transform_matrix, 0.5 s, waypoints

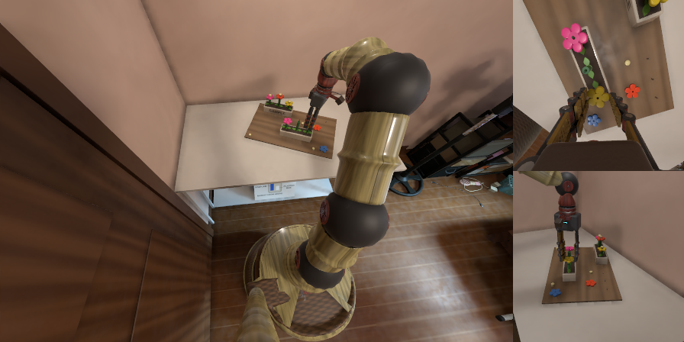R 622 -207 118, 0 0 -100, 70 -72 0, 42. Camera 44 177 730, 50 -9 -86, -18 -98 0
matrix: 0.716 0.699 0.000 0.622 0.699 -0.716 0.004 -0.207 0.003 -0.003 -1.000 0.118; gripper: 0.042

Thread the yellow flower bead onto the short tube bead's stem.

matrix: 0.715 0.699 -0.001 0.622 0.699 -0.715 -0.003 -0.207 -0.003 0.001 -1.000 0.107; gripper: 0.033
